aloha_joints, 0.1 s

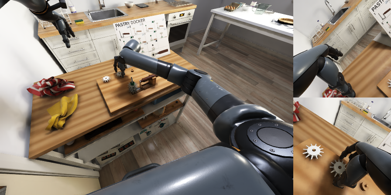R joints 62 30 -53 71 59 -57 32, 729 -29 55, -9 19 -98, 94 33 -2, 38, tips 17 9 123, 27 83 125, 6 44 75, -13 40 66. L joints 95 46 -71 43 -97 68 -162, 771 174 279, 0 0 -100, -100 0 0, 96, tips 17 13 122, 29 -106 123, 6 -107 125, -18 -107 121. Torso joints 656. Camera 122 -23 523, 58 -19 -79, -31 -95 0
[1.657, 0.807, -1.238, 0.747, -1.692, 1.184, -2.828, 1.00, 0.017, 0.013, 0.122, 0.029, -0.106, 0.123, 0.006, -0.107, 0.125, -0.018, -0.107, 0.121, 1.084, 0.532, -0.931, 1.232, 1.024, -0.988, 0.561, 0.39, 0.017, 0.009, 0.123, 0.027, 0.083, 0.125, 0.006, 0.044, 0.075, -0.013, 0.040, 0.066, 0.656]

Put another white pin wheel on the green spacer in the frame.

[1.657, 0.807, -1.238, 0.746, -1.691, 1.184, -2.829, 1.00, 0.017, 0.013, 0.122, 0.029, -0.106, 0.124, 0.006, -0.107, 0.125, -0.018, -0.107, 0.121, 1.074, 0.522, -0.937, 1.218, 1.012, -0.969, 0.559, 0.30, 0.017, 0.017, 0.123, 0.026, 0.075, 0.125, 0.006, 0.044, 0.074, -0.013, 0.040, 0.066, 0.656]
